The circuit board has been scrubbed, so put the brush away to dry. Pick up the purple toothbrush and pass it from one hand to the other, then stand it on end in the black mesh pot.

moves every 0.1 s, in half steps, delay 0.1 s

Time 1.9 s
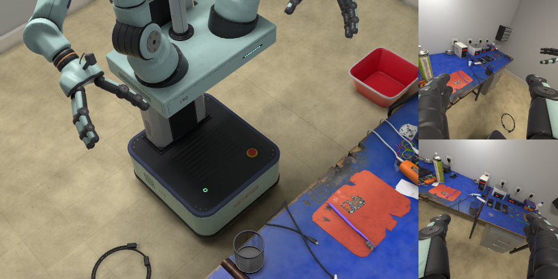C551 R425752469562550439443475422152t500408677i515590678m485590678e418674581 L558751552473535411408465515152t500592677i515409678m485409678e532681676

hold
Rt500504500i500497500m500497500 L499506494t500496500i500504500m500504500
Rt500507500i500493500m500493500 L500514484502498496500t500493500i500508500m500508500
Rt500509500i500490500m500490500 L501524474501496494500t500490500i500510500m500510500
Rt500510500i500490500m500490500 L503530466501496492500t500490500i500510500m500510500
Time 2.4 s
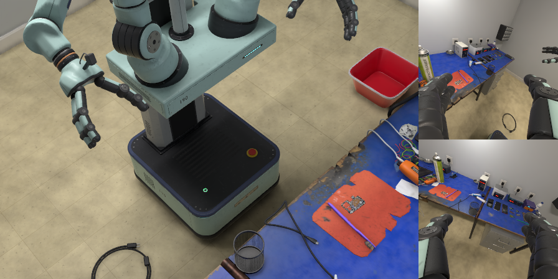C551 R425752469562550439443475422147t500414677i515584679m485584679e418674581 L558753549474536411407466514147t500586677i515416678m485416678e533681675

Rt500509500i500490500m500490500 L502538456503494490500t500491500i500510500m500510500
Rt500507499i500490499m500490499 L501544448505492487500t500493500i500510500m500510500
Rt500506499i500490499m500490499 L500548442507490485500t500494500i500510500m500510500
Rt500506500i500490500m500490500 L500548440506488483500t500494500i500510500m500510500
